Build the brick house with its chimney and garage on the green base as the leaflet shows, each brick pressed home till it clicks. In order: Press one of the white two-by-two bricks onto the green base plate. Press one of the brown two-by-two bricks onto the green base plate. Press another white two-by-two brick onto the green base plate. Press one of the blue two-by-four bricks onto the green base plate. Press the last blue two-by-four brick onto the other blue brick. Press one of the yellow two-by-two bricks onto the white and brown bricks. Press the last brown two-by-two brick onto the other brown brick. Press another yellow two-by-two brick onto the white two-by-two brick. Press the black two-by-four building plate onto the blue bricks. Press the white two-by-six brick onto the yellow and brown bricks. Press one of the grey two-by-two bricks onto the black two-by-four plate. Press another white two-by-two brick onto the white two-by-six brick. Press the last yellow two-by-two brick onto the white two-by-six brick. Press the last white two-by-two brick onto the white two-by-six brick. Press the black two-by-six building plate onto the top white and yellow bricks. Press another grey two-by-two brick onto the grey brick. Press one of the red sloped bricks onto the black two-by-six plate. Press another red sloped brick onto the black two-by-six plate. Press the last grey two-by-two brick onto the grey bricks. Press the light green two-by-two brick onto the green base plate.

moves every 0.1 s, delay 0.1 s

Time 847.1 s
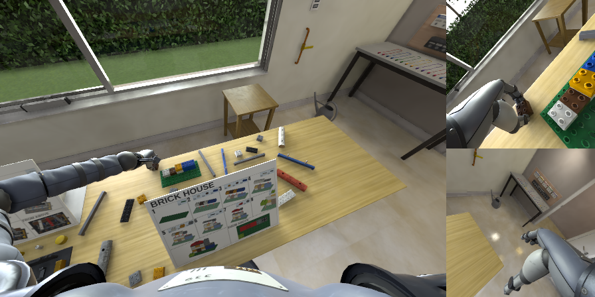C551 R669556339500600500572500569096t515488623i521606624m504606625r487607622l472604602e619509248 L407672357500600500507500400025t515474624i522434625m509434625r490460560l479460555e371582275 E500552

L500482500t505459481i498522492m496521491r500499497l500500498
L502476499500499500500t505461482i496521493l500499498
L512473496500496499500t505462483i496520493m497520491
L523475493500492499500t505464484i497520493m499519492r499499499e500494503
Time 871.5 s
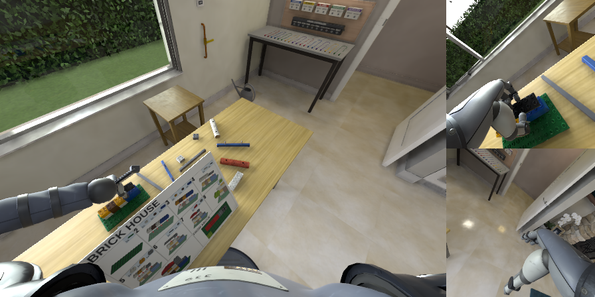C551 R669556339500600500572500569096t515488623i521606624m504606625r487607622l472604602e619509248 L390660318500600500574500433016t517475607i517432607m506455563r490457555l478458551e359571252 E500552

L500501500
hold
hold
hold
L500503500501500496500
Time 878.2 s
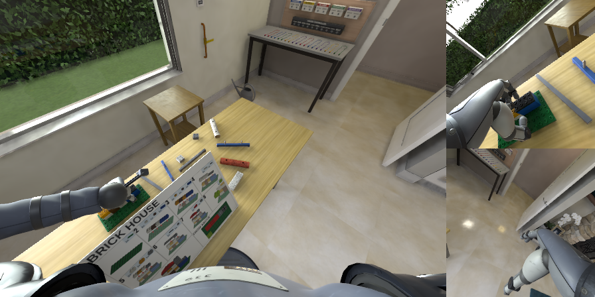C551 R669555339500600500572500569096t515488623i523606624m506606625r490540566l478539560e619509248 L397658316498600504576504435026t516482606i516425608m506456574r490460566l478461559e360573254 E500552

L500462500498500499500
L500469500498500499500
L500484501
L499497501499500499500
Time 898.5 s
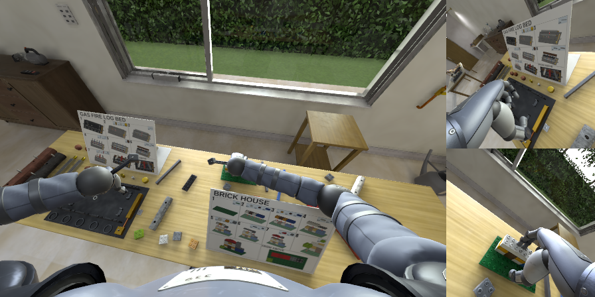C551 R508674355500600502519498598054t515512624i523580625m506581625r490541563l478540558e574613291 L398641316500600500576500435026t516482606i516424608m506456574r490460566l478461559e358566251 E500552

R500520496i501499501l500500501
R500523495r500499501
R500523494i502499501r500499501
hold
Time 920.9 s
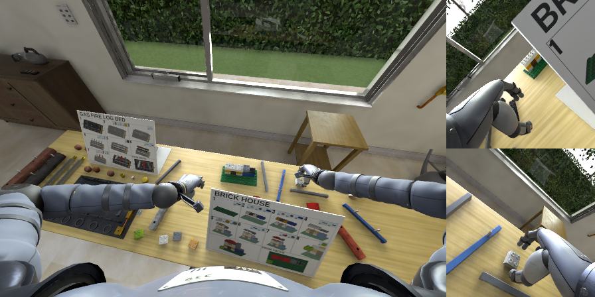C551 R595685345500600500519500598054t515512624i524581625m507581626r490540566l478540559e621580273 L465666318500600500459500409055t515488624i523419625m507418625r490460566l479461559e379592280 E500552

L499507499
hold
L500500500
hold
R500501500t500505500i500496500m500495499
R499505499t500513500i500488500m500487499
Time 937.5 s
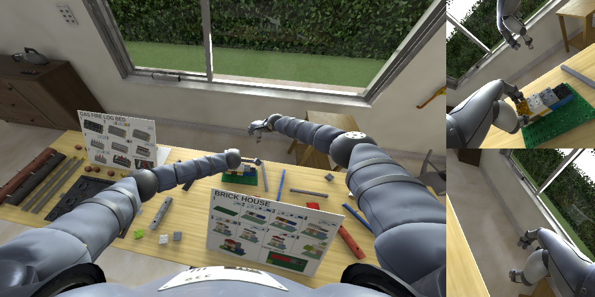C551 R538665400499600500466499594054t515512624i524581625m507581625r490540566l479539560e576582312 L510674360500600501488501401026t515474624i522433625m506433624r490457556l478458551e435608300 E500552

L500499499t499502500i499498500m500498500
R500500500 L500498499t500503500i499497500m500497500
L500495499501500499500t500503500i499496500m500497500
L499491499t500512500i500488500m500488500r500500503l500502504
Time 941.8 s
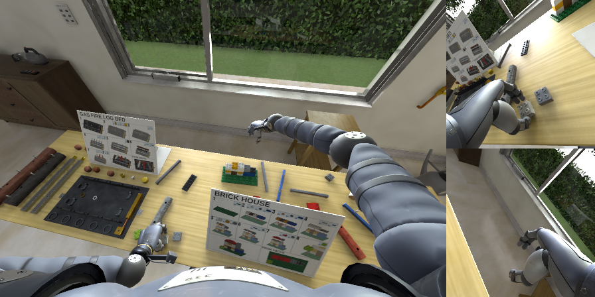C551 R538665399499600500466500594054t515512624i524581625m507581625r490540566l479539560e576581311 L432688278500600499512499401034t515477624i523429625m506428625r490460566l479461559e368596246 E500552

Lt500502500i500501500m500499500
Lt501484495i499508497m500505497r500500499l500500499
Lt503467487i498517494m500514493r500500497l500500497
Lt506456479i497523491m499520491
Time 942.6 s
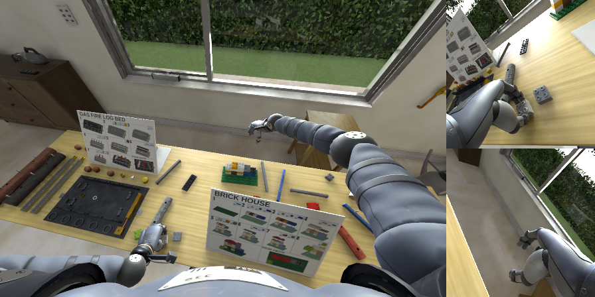C551 R538665399499600500466500594054t515512624i524581625m507581625r490540566l479539560e576581311 L432690278500600499512499401025t515473624i523433625m506433624r490460562l479460556e368596247 E500552

L500495500l500500498
L500489500i495524491m498522490r500499497l500500498
L501481501
L503474503500501500500t506460481i495523492m498521491r500499498l500499498
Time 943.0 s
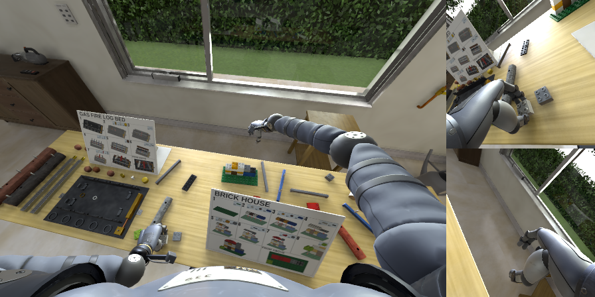C551 R538665399499600500466500594054t515512624i524581625m507581625r490540566l479539560e576581311 L432686278500600499512499401025t515473624i524434625m507433625r490460558l479460553e366594247 E500552

L510471513500502500500
L519473523500503500500
L527477532500505500500m499520491r499499499l500499499e508508521
L531481538500506500500e513513527
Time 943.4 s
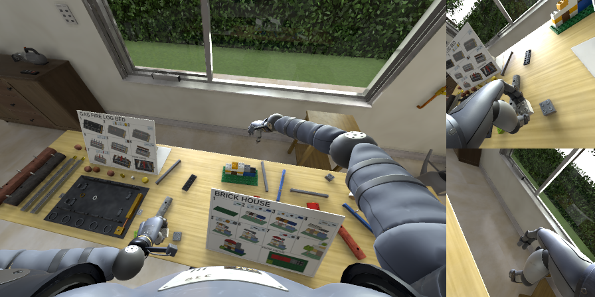C551 R538665399499600500466500594054t515512624i524581625m507581625r490540566l479539560e576581311 L436675284500600499510499400025t516473624i523433626m506433625r490459557l478459552e366592249 E500552

L532483541500506500500t504461482i498523491r500499499e517515530
L532485540501506500500m500519491r500498499e519514531
L532485540501506500500
L533485540500505500500
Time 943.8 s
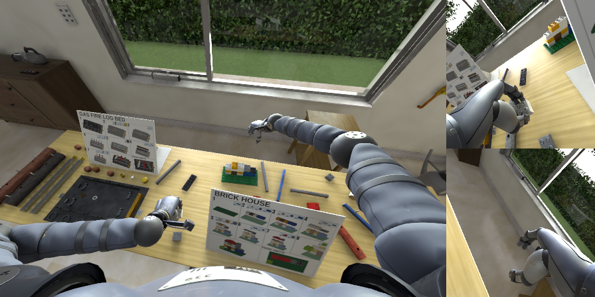C551 R538665399499600500466500594054t515512624i524581625m507581625r490540566l479539560e576581311 L452667303499600500499500400025t516473624i523433626m506433625r490457556l478458551e375600265 E500552

L533485540500505500500
L532485540500506499500e524503533
L532485540501506499500e525500534
L532485540501506500500
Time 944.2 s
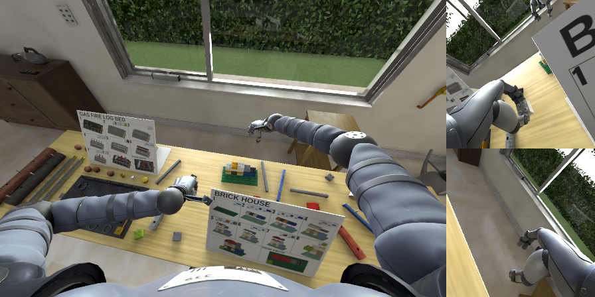C551 R538665399499600500466500594054t515512624i524581625m507581625r490540566l479539560e576581311 L464661319500600499492499400025t516473624i523433626m506433625r490457556l478458551e383602276 E500552

L533487540500505500500
L534491541500504500500
L534497540
L534503539e538500524
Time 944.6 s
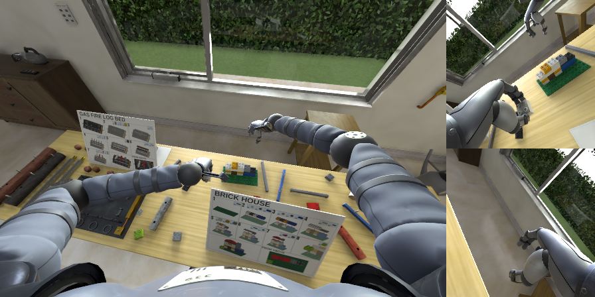C551 R538665399499600500466500594054t515512624i524581625m507581625r490540566l479539560e576581311 L479656337499600500484499401025t516473624i523433626m506433625r490457556l478458551e397602290 E500552

L533509536
L531513533501499499500
L526514527501498499500
L521513522501498500500
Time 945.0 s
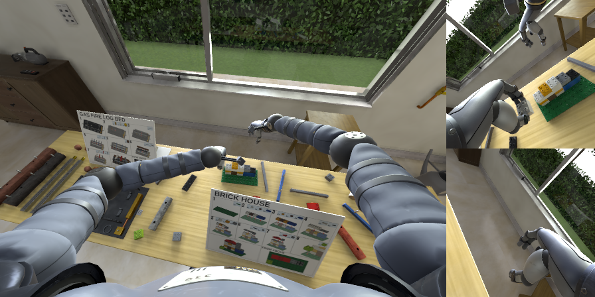C551 R538665399499600500466500594054t515512624i524581625m507581625r490540566l479539560e575581311 L493660353500600499484499401025t516473624i523433626m506433625r490457556l478458551e414603299 E500552

L515512516501498500500
L510510510
L505507504
L501505501
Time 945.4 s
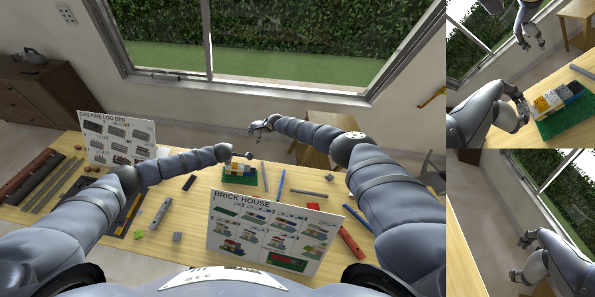C551 R538665399499600500466500594054t515512624i524581625m507581625r490540566l479539560e575581311 L501665360500600500487500401025t516473624i523433626m506433625r490457556l478458551e425605301 E500552

L500504500
hold
L500501499
hold
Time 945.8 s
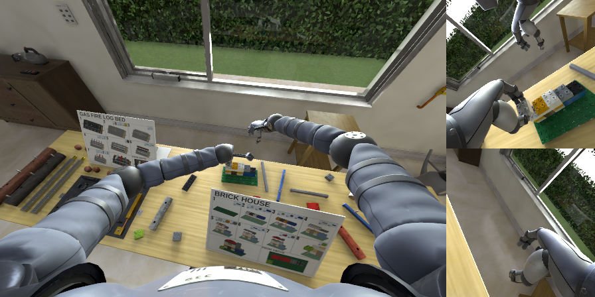C551 R538665399499600500466500594054t515512624i524581625m507581625r490540566l479539560e576581311 L501666361500600500487500401025t516473624i523433626m506433625r490457556l478458551e426605301 E500552

L499501500
hold
hold
hold
L500506502496499500500
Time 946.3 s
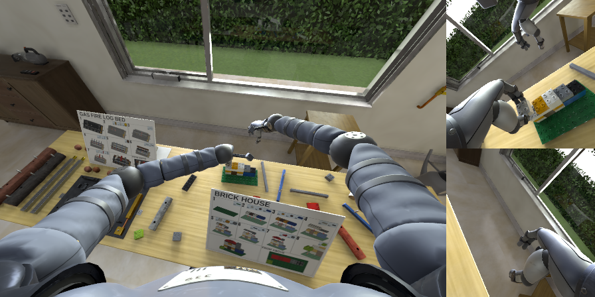C551 R538665399499600500466500594054t515512624i524581625m507581625r490540566l479539560e576582311 L501667361500600500487500401025t516473624i523433626m506433625r490457556l478458551e426606301 E500552

L499512503492498501500
L500512504491499501500
L501509503492500501500
L501506502495500501500e507496504
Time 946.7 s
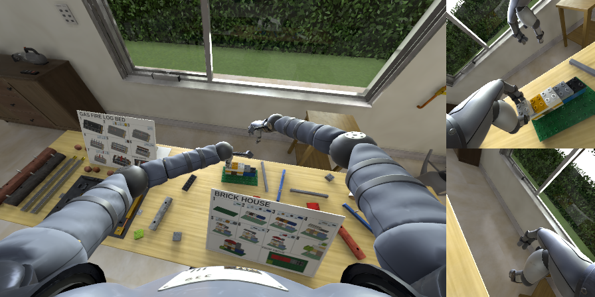C551 R538665399499600500466500594054t515512624i524581625m507581625r490540566l479539560e576581311 L501671362499599489488489401025t516473624i523433626m506433625r490457556l478458551e430605302 E500552

L501503500e503497503
L501501498
L501501496502500500500
L500502494508500499500
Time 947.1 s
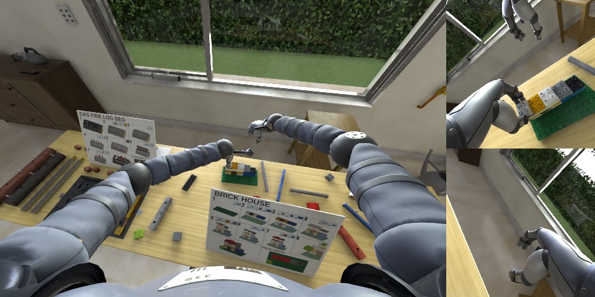C551 R538665399499600500466500594054t515512624i524581625m507581625r490540566l479539560e576581311 L501672362498599486488486402025t516473624i523433626m506433625r490457556l478458551e431604303 E500552

L499503494513500498500
L500505495510500498500
L500508498
L500511499
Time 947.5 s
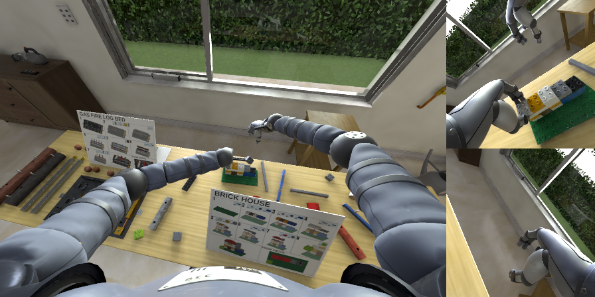C551 R538665399499600500466500594054t515512624i524581625m507581625r490540566l479539560e576581311 L502673361500600500488500401025t515473624i523433626m506433625r490457556l478458551e428607300 E500552

L500513499
hold
Lt505458480m499520491
hold
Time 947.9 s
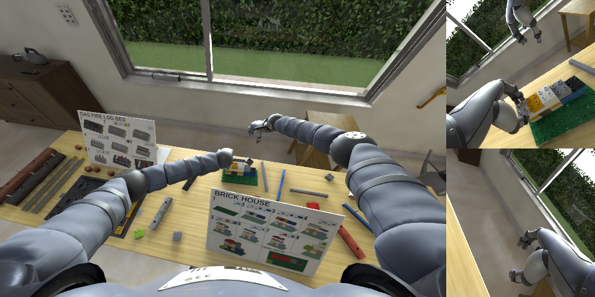C551 R538665400499600500466499594054t515512624i524581625m507581625r490540566l479539560e576582312 L502674361501600501488501401025t515474624i523434625m506434624r490457556l478458551e428608300 E500552

hold
L500505499t502477493i499512497m499511497
L500500499t501500500i500501500m500501500
L500499500t500502500i500499500m500499500
L500498500t500502500i500498500m500498500
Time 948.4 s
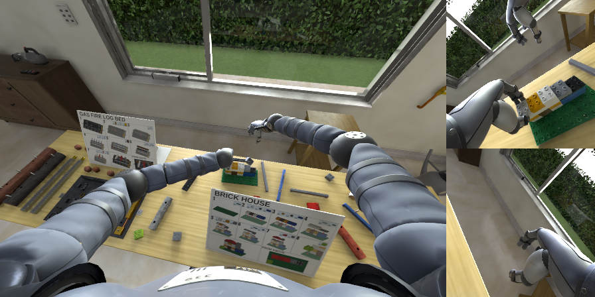C551 R538665399499600500466500594054t515512624i524581625m507581625r490540566l479539560e576581311 L502673360501600500488500401029t515477624i524433626m506433625r490457556l478458551e428608299 E500552

L500495499t500502500i500496500m500496500
L499490500501499499500t500507500i500492500m500492500r500501502l500501501
L496483500t500512500i500487500m500487500r500504504l501503503
L490478500500500500500t500510500i500490500m500491500r500501505l500501504e485490505
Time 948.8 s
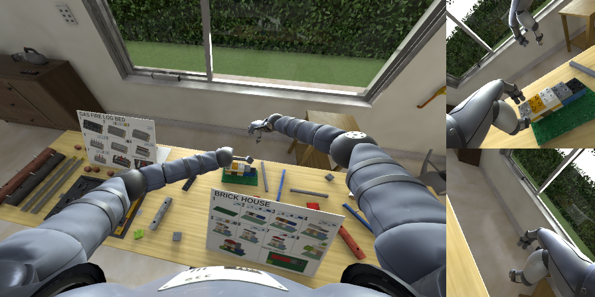C551 R538665399499600500466500594054t515512624i524581625m507581625r490540566l479539560e576581311 L501670361501600501489501401039t515481624i524427626m506427625r490457557l478459551e427607300 E500552

L479475500t500505500m500495500r500501503l500501503e476487504
L469475500r500500506l501501505e468487500
L460477500e461487496
L454479500r500501504l501500504e459486493
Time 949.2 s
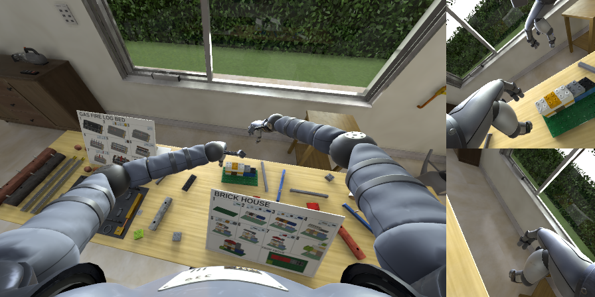C551 R538665399499600500466500594054t515512624i524581625m507581625r490540566l479539560e575581311 L491660360501600501489501401054t515488624i524419626m506419625r490459563l479461557e416603300 E500552

L453485499499500501500r500500502l500500502e460486490
L455490499
L461494500
L468496500
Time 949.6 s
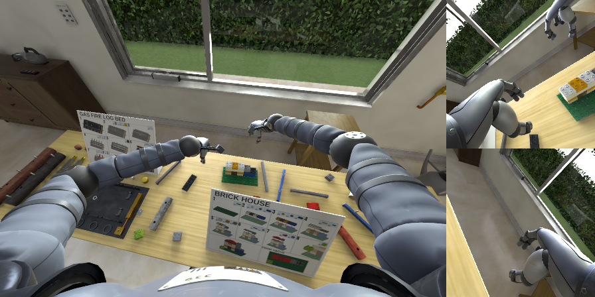C551 R538665399499600500466500594054t515512624i524581625m507581625r490540566l479539560e576581311 L471654360500600501489501401054t515488624i524419626m506419625r490460566l479461560e399597296 E500552

L477498500
L485498500
L493499500
hold
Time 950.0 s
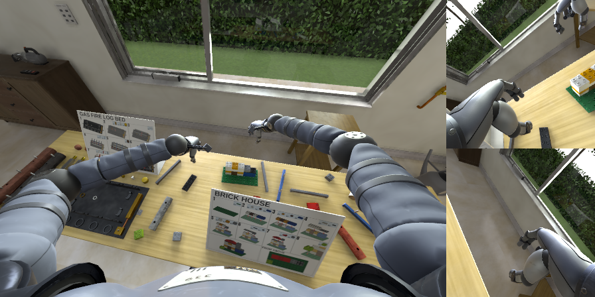C551 R538665399499600500466500594054t515512624i524581625m507581625r490540566l479539560e576581311 L462653360500600500489501401054t515488624i524419626m506419625r490460566l479461560e391594292 E500552

hold
B500500505
B500500518
R499500500 B500500536
R497500500500499499500 L497500500 B500500551
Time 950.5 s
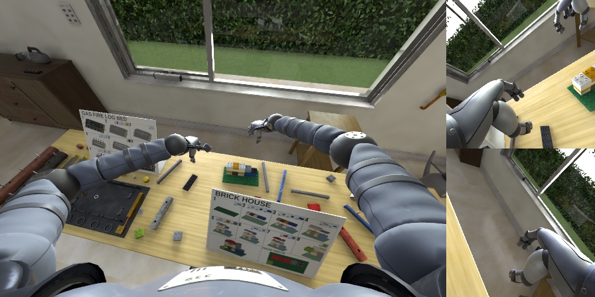C551 R538665399499600500466499594054t515512624i524581625m507581625r490540566l479539560e575581311 L461653360500600500489500401054t515488624i524419626m506419625r490460566l479461560e390594292 E500552

R496499500 B500500559
R497499500 B500500560
B500500554
B500500541
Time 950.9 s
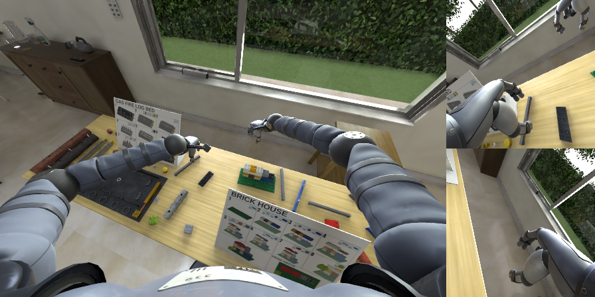C551 R537665399500600500465500594054t515512624i524581625m507581625r490540566l479539560e576582311 L461653360500600500489500401054t515488624i524419626m506419625r490460566l479461560e391594291 E500552

R503500499 B500500523
hold
R503500500 L503500500
R502500500
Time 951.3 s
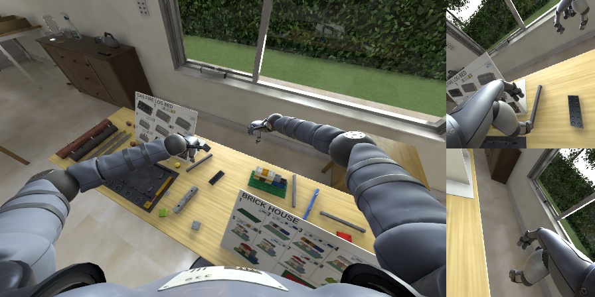C551 R538665399500600500465500594054t515512624i524581625m507581625r490540566l479539560e576581311 L461653360501600500489500401054t515488624i524419626m506419625r490460566l479461560e391594291 E500552

hold
hold
hold
Ri499501500
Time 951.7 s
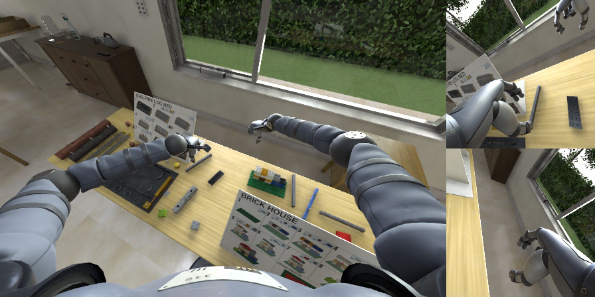C551 R538665399500600500465500594054t515512624i524581625m507581625r490540566l479539560e575581311 L462653360500600500489500401054t515488624i524419626m506419625r490460566l479461560e391594292 E500552

Rt500495501i498507501m499489496
Rt500486501i495516501m498474483
Rt500480500i494519500m499467464
Rt501481498i494517497m500476459
